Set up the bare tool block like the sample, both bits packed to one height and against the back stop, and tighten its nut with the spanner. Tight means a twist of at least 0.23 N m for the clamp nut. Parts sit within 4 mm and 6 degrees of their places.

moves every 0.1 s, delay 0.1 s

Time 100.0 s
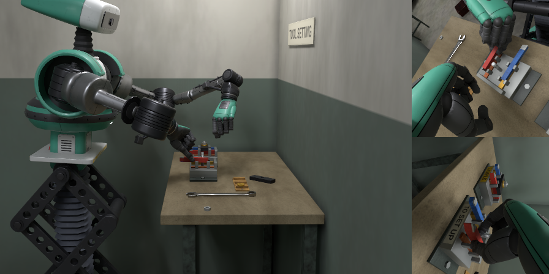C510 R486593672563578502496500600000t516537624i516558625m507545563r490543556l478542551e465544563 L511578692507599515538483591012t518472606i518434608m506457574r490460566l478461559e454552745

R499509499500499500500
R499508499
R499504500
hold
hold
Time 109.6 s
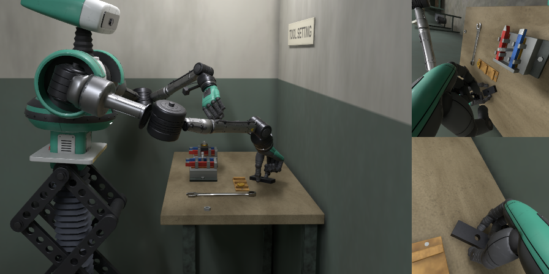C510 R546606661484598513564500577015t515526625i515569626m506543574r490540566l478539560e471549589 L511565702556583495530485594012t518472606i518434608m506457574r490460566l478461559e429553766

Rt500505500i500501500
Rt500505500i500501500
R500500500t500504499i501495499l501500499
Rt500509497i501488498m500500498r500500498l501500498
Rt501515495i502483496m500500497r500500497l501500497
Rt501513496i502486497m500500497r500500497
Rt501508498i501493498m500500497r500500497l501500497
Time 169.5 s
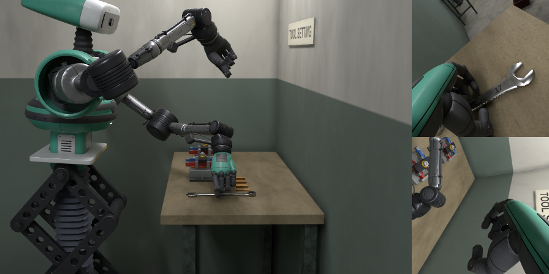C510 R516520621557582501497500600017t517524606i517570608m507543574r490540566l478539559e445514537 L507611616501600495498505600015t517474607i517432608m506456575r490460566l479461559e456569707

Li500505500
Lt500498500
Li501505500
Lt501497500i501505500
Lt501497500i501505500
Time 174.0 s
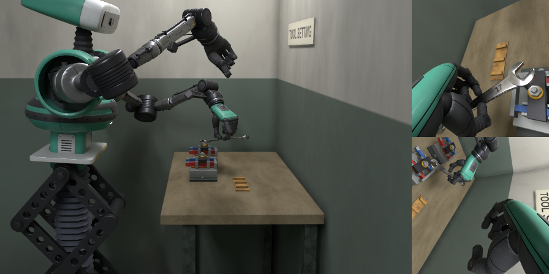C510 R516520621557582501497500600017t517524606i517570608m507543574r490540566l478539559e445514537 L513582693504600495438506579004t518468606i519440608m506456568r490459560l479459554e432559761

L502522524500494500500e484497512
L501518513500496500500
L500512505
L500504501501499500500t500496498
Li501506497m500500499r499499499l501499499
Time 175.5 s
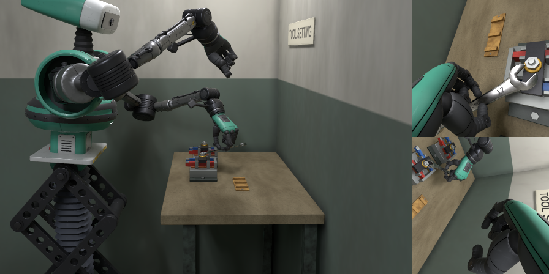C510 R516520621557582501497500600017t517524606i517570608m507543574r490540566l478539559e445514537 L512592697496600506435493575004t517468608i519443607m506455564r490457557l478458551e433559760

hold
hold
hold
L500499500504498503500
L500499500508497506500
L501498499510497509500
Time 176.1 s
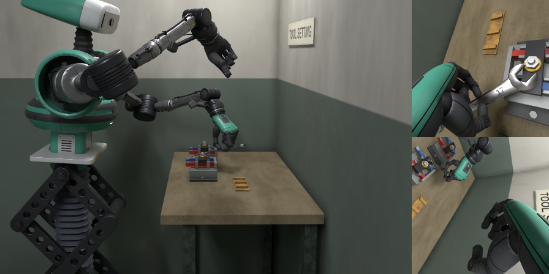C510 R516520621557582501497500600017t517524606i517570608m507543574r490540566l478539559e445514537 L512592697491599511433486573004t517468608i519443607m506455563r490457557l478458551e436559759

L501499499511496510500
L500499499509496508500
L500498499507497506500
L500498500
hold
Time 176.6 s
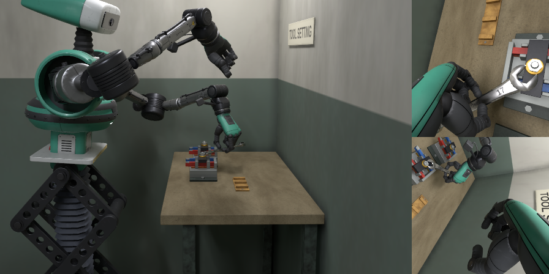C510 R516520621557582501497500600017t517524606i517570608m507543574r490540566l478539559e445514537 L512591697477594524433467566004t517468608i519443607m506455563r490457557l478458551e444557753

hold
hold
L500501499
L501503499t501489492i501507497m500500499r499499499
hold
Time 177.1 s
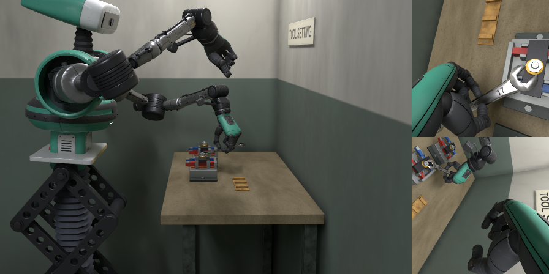C510 R516520621557582501497500600017t517524606i517570608m507543574r490540566l478539559e445514537 L512592697477594524433467566004t517468608i519443607m506455563r490457556l478458551e444558753

hold
hold
L500498499
L499497499
L499497499
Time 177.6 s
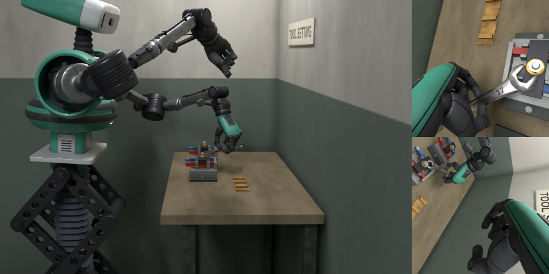C510 R516520621557582501497500600017t517524606i517570608m507543574r490540566l478539559e445514537 L512592697477594523433467566004t517468608i518443607m506455562r489457556l478458551e444558753

L499498499
L499499498
hold
L499499498
L498499498
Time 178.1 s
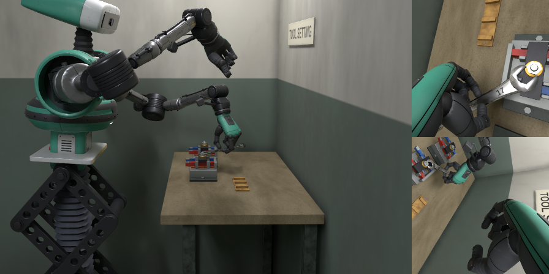C510 R516520621557582501497500600017t517524606i517570608m507543574r490540566l478539559e445514537 L512592696477594523433467566004t517468608i518443607m506455562r489457556l478458551e444558753

Lt502489492i501507498
L499499499
L499499499
hold
hold
L498499499501499500500
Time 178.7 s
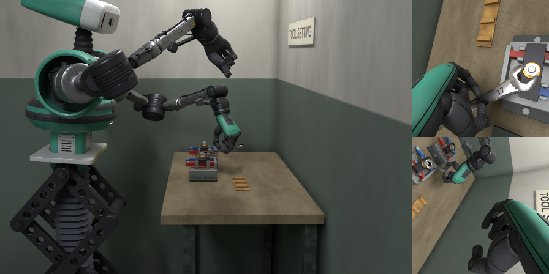C510 R516520621557582501497500600017t517524606i517570608m507543574r490540566l478539559e445514537 L511592696477594524433467566004t517468608i518442608m506455562r489457556l478458551e444558753

L497499498
L497499497500499500500
L497500496
L497500495
L497500495
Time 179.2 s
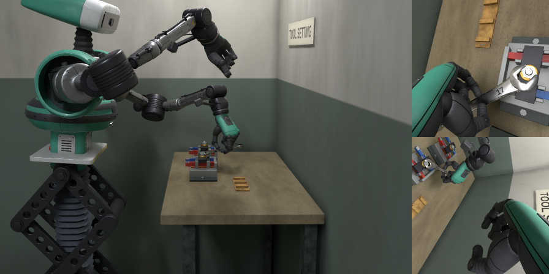C510 R516520621557582501497500600017t517524606i517570608m507543574r490540566l478539559e445514537 L510592695477594524432467565004t517468608i518442608m506455562r489457556l478458551e444558752

L497500497
hold
hold
L500499500
Li501506498
L500499500497501497500t501490493i501505499
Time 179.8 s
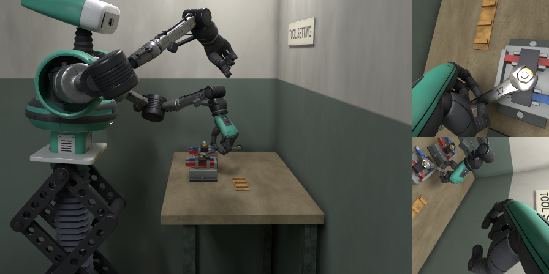C510 R516520621557582501497500600017t517524606i517570608m507543574r490540566l478539559e445514537 L509592694477594524432467565004t517468608i518442608m506455562r489457556l478458551e444558752

L500499500494501495500t501491493
L499500501493501494500t501492494
L499500501494501494500t501493494
L499500500494501494500i501505498
L499500500493502494500t501494495
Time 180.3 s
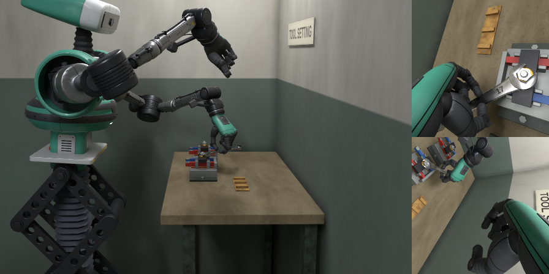C510 R516520621557582501497500600017t517524606i517570608m507543574r490540566l478539559e445514537 L509592693487598514431481569004t517468607i519441609m506455562r489457556l478458551e437560757

L499499501493502495500
L499499501493501495500
L499500500493501494500
L499500500494501494500i500506497
L499500500494501494500
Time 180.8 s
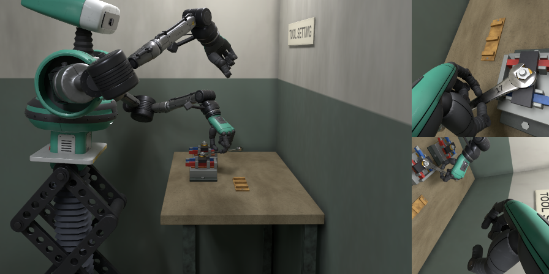C510 R516520621557582501497500600017t517524606i517570608m507543574r490540566l478539559e445514537 L510592693498600502431498573005t518467607i518440610m506455562r489457556l478458551e430561761

L499500500494501494500
L500499501496501496500
L500499500t501496497
hold
hold
hold
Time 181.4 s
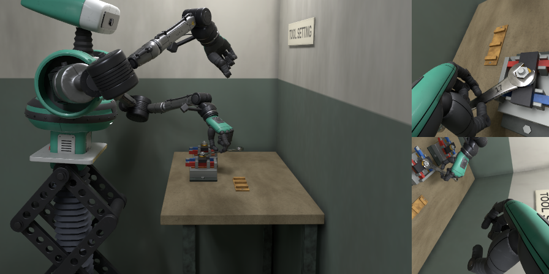C510 R516520621557582501497500600017t517524606i517570608m507543574r490540566l478539559e445514537 L510592693504600496432506573005t517467606i518440610m506455562r489457556l478458551e426561763

L502498498500504500500t501495497i502509495
L503498496500508500500t501492496i502512493m500500501
L504498494500509500500t501491496
L504498494500509500500
L504498494500510500500
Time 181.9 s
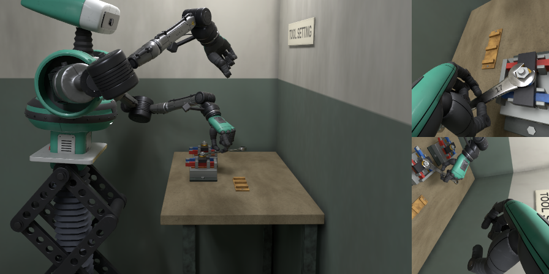C510 R516520621557582501497500600017t517524606i517570608m507543574r490540566l478539559e445514537 L511592691503600496442506581005t517467606i518440610m506455563r489457556l478458551e430561761

L504498494500510500500
L504498494499510500500
L504498493499509500500
L503499493500509500500
L503499493500510499500
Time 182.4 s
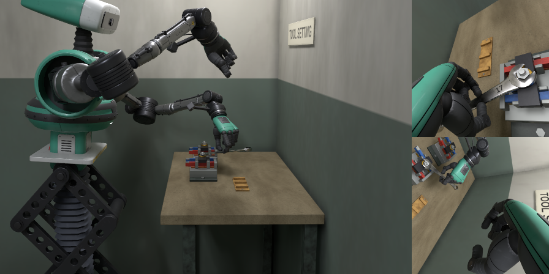C510 R516520621557582501497500600017t517524606i517570608m507543574r490540566l478539559e445514537 L513592688502600495457506590005t517467606i518440610m506455563r489457556l478458551e435562757

L503500494500510500500i503512492m500500499
L502499493500509500500
L502499493500509500500
L502499492500510500500
L501499493500510500500
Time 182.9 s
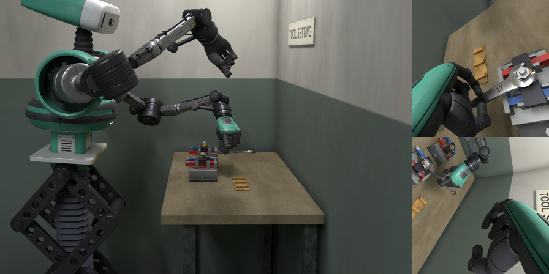C510 R516520621557582501497500600017t517524606i517570608m507543574r490540566l478539559e445514537 L515592684501600495474505596005t518467606i519440610m506455562r489457556l478458551e441562752

L501499493500509500500
hold
L499498498499502500500t500492497
hold
hold
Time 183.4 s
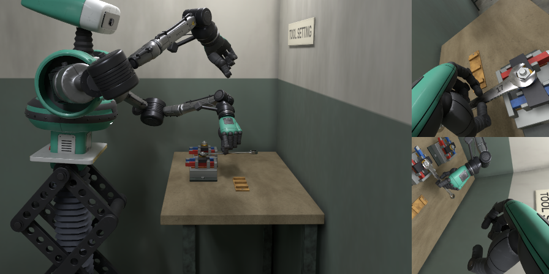C510 R516520621557582501497500600017t517524606i517570608m507543574r490540566l478539559e445514537 L515592683501600494482506598005t518467606i519440610m506455562r489457556l478458551e443562750

L500499496500504499500
L500499493500508499500
L500499492500510500500
L500499493500509500500i501513491
L499499495500506500500
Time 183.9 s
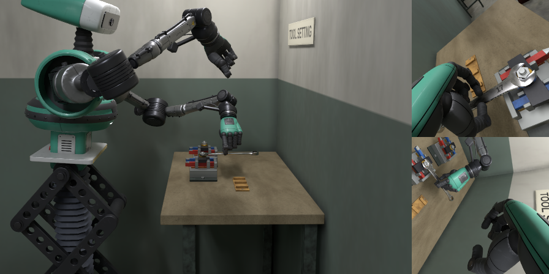C510 R516520621557582501497500600017t517524606i517570608m507543574r490540566l478539559e445514537 L515592680500600494495506600005t518468606i519440610m506455562r489457556l478458551e446562747

hold
hold
hold
L500498496499503500500
L500498494499506500500
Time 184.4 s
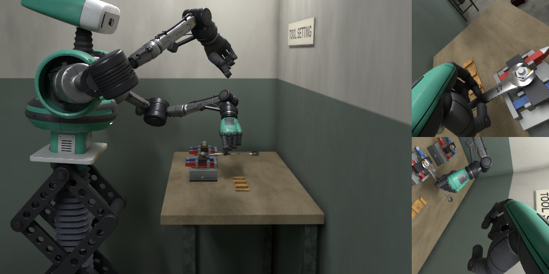C510 R516520621557582501497500600017t517524606i517570608m507543574r490540566l478539559e445514537 L515592680500600494499506600005t517468607i518440610m506455562r489457556l478458551e447562746

L500499493500508500500
L500499492500508500500
hold
hold
hold
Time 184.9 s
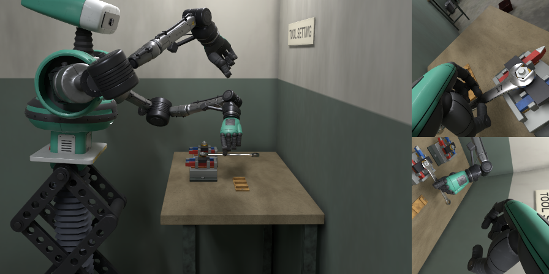C510 R516520621557582501497500600017t517524606i517570608m507543574r490540566l478539559e445514537 L515592678499600495508505600005t517468607i518440610m506455562r489457556l478458551e450561743

L500498499500498499500
L500499501500496500500
L500499502499495500500
L501499503499495500500
hold
hold
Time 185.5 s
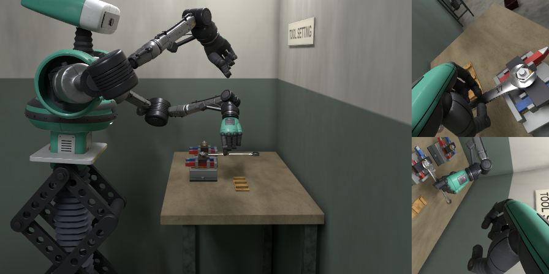C510 R516520621557582501497500600017t517524606i517570608m507543574r490540566l478539559e445514537 L515592678500600494502506600005t517468607i518440610m506455562r489457556l478458551e448562745

hold
L504499501
L508499502t501492497i503513490
L512499502
L514499503
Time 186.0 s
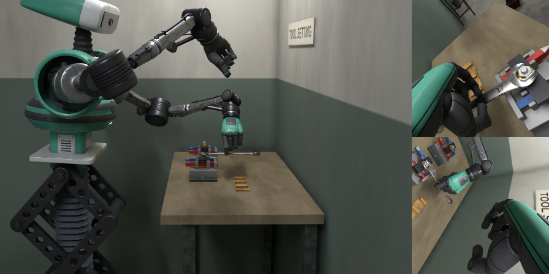C510 R515520621557582501497500600017t517524606i517570608m507543574r490540566l478539559e445514537 L517592679500600494502506600005t518468607i518441609m506455562r489457556l478458551e449561743

L515499503
L514498503
L510491502
L504482500
L499471496t498490495i501507497e506488502
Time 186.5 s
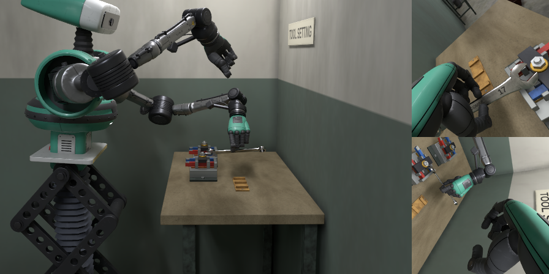C510 R516520621557582501497500600017t517524606i517570608m507543574r490540566l478539559e445514537 L522588680500600494501506600001t518468608i520449602m506455562r489457556l478458551e452559741

L497462493t499489495i500503501
L496459488501499500500
L495460482i501505498
L494463476t501490495i501507496
L493467471
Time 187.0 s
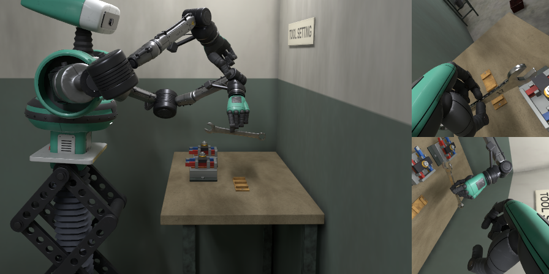C510 R516520621557582501497500600017t517524606i517570608m507543574r490540566l478539559e445514537 L520568672500600495501505600000t516465607i519448605m506455562r489457556l478458551e458552739

L492473466500499500500
L491479463
L490486460
L489492458
L489500458
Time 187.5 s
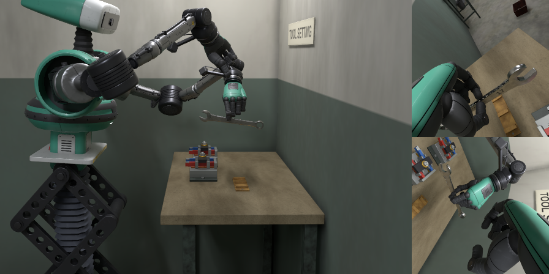C510 R516520621557582501497500600017t517524606i517570608m507543574r490540566l478539559e445514537 L516558652500600495500505600000t516465607i519448606m506455562r489457556l478458551e464548729

L490506458t502490494i501507497
L490513460500499500500e503503481
L490519462
L491524466
L492529469
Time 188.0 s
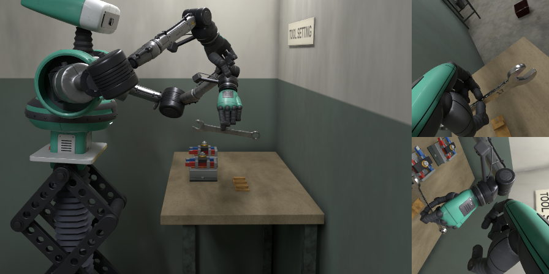C510 R516520621557582501497500600017t517524606i517570608m507543574r490540566l478539559e445514537 L511567631500600495499505600000t516464607i519448606m506455562r489457556l478458551e465551717

L493533473
L494536477
L495538482500499500500
L496540485
L496541488t503489494
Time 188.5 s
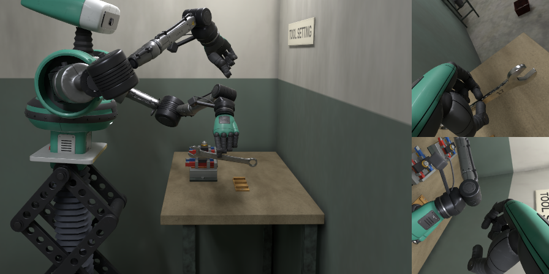C510 R516520621557582501497500600017t517524606i517570608m507543574r490540566l478539559e445514537 L508586619499600496498504600000t516464607i519448607m506455562r489457556l478458551e463559710

L497541492
L498536495500499499500
L499529497
L500520499
L500513500
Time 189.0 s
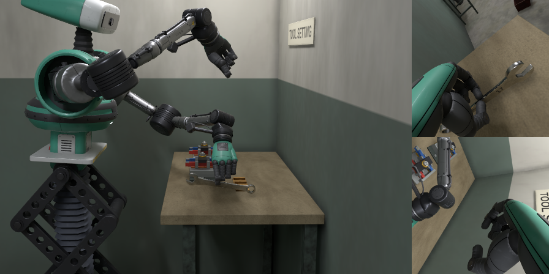C510 R516520621557582501497500600017t517524606i517570608m507543574r490540566l478539559e445514537 L508604616500600496497504600000t517464607i519448607m506455562r489457556l478458551e459565708

L500505500
hold
hold
L500502500
L501505499
L501506499t502489493i501507497
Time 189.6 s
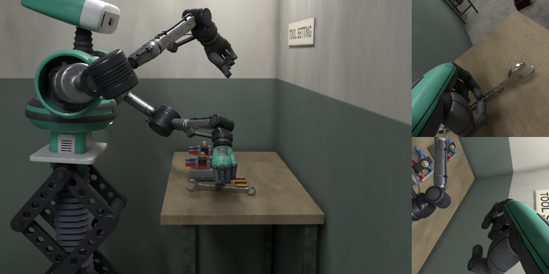C510 R516520621557582501497500600017t517524606i517570608m507543574r490540566l478539559e445514537 L508607616500600495497505600000t517464607i519447607m506455562r489457556l478458551e458566707

L501505499
L501505499
L501507499
hold
hold
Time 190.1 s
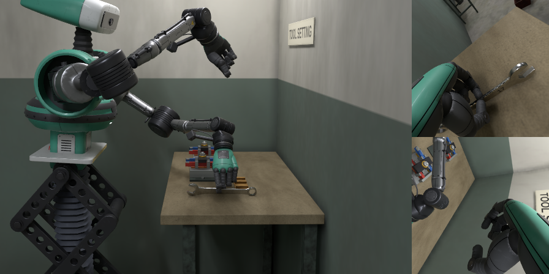C510 R516520621557582501497500600017t517524606i517570608m507543574r490540566l478539559e445514537 L508609616500600495497505600000t518463606i519447608m506455562r489457556l478458551e458566707

Lt501491496
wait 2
L500501499
L500498499501500500500
L500498500505500500500
L500498501511500500500e509486491
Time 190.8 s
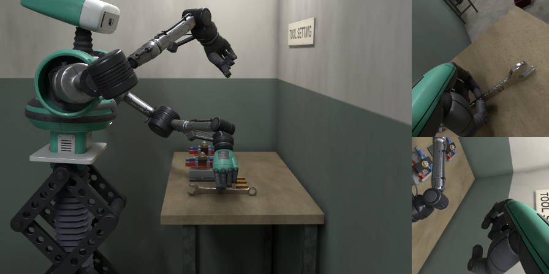C510 R516520621557582501497500600017t517524606i517570608m507543574r490540566l478539559e445514537 L509608616500600497497503600000t518463606i519447608m506455562r489457556l478458551e459565706

L500498502515500500500
L500498502517500500500i502508494
L499499501518500500500e510477478
L500499502519500500500e510473476
L501499502518500500500e507472476
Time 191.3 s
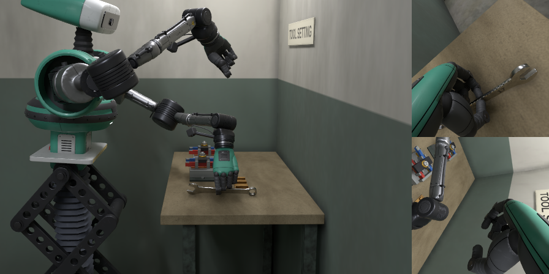C510 R516520621557582501497500600017t517524606i517570608m507543574r490540566l478539559e445514537 L508608617499597526497474597000t518462606i520447608m506455562r489457556l478458551e464554696

L500499502515500500500
L500499502509500500500e501487486
hold
hold
hold
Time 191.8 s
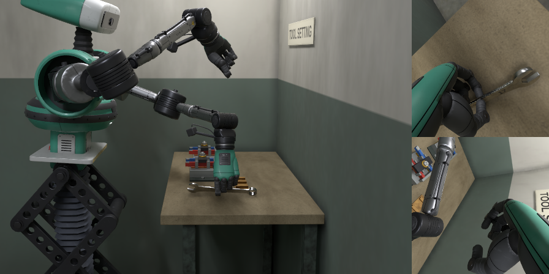C510 R516520621557582501497500600017t517524606i517570608m507543574r490540566l478539559e445514537 L508608619499590543498457590000t518462606i520447608m506455562r489457556l478458551e465548689

L500499499t501494497i500507495
L500498497t500498499i500502499e502494497
L500497496t500501500i500499500e502492496
L500496496t500502500e502493497
L499497496t500502500i500498500e501494497
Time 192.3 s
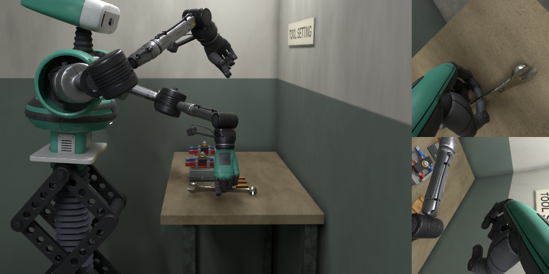C510 R516520621557582501497500600017t517524606i517570608m507543574r490540566l478539559e445514537 L509607618498590543498457590000t518463606i520445609m506455562r489457556l478458551e466545688

L500497497t500503500i500498500e501494497
L500497497t500505501i500493500m500500502r500501501l500501501e501494497
L500498498t499510500i498488499m500501506r500500503l500500503e501495498
L500497498t499514502i498484499m500502507r500501504l501502505
L500497499t498512500i497486499m500501507r501503505l501501503
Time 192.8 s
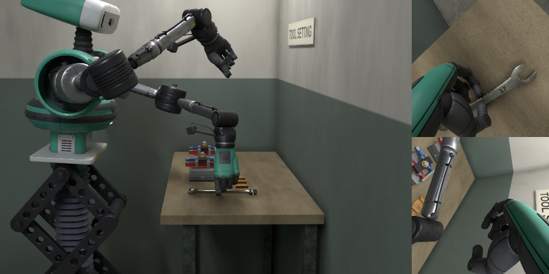C510 R516520621557582501497500600017t517524606i517570608m507543574r490540566l478539559e445514537 L509606616499590543498457590011t518472606i519436608m506456566r489457558l478459553e466543687

L499497500t499507500i498492500m500500506r500502506l501502505
L500494500r500501504
L505487502498500500500i499500500r500500503
L510480504495500500500m500500501r500500502
L518472509491500500500l500500501e508485518
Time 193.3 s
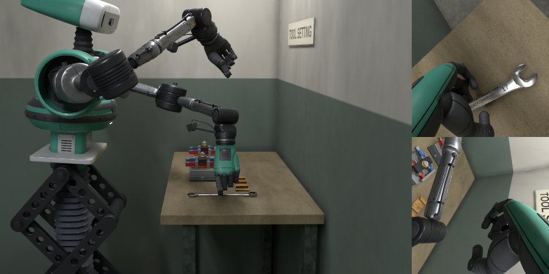C510 R516520621557582501497500600017t517524606i517570608m507543574r490540566l478539559e445514537 L510602616499591541498459591025t517481607i516425608m506457573r490460565l478461559e467541689

L523467512489500500500e508482522
L519465516489500500500e508483527
L507467517490500500500e507488533
L492471516490499500500e505491541
L480478515491500500500
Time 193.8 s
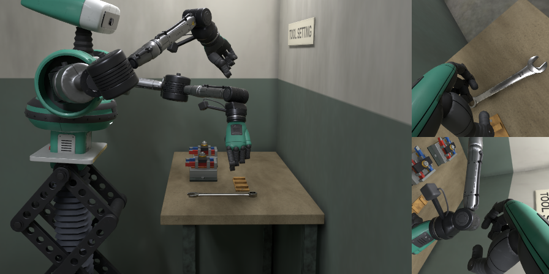C510 R516520621557582501497500600017t517524606i517570608m507543574r490540566l478539559e445514537 L517585623500597523497477597025t517481607i516425608m506457574r490460566l478461560e471533706

L477487512493500501500
L480496508495500501500
L488500503497500501500
hold
hold
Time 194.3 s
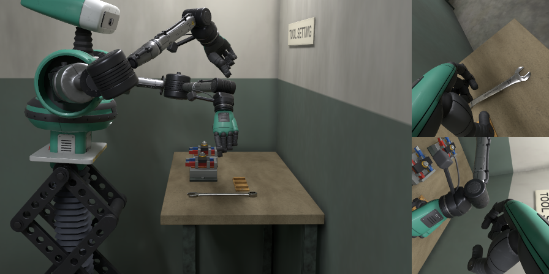C510 R516520621557582501497500600017t517524606i517570608m507543574r490540566l478539559e445514537 L508580627500599513497487599025t517481607i516425608m506457574r490460566l478461560e470535718

hold
hold
hold
hold
hold
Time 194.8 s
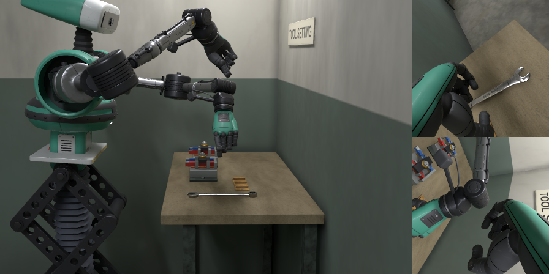C510 R516520621557582501497500600017t517524606i517570608m507543574r490540566l478539559e445514537 L508581627499599513497487599025t517481607i516425608m506457574r490460566l478461560e470535717

hold
hold
hold
hold
hold
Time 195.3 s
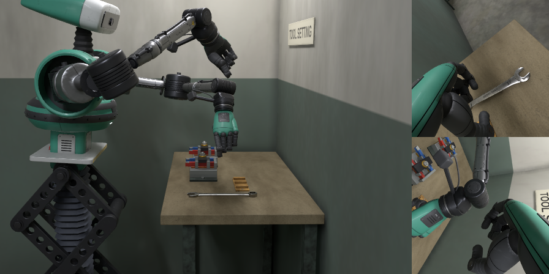C510 R516520621557582501497500600017t517524606i517570608m507543574r490540566l478539559e445514537 L508581627499599513497487599025t517481607i516425608m506457574r490460566l478461560e470535717

done
